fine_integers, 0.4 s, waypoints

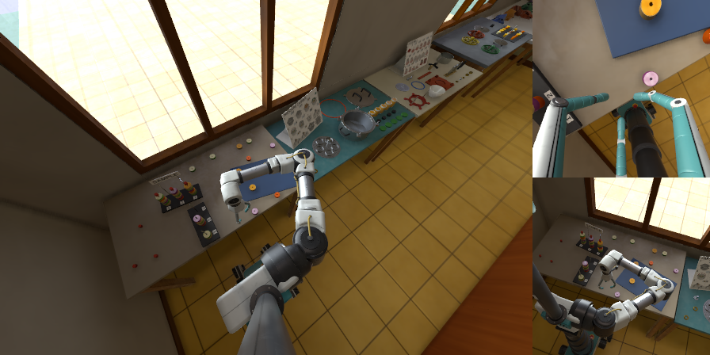R 371 -86 96, 0 0 -100, -88 -47 0, 55, tips 0 -34 199, 29 17 199, -29 17 199. Base. Camera 35 -43 1093, 40 -26 -88, -55 -83 0
37083,-8561,9591,-26905,16204,14,5456,0,-3368,19912,2936,1681,19934,-2891,1699,19923,0,0,0

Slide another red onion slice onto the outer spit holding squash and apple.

36326,-17537,5386,-26945,16227,4,5480,0,-3375,19909,2923,1664,19929,-2896,1706,19916,5,-16,-2
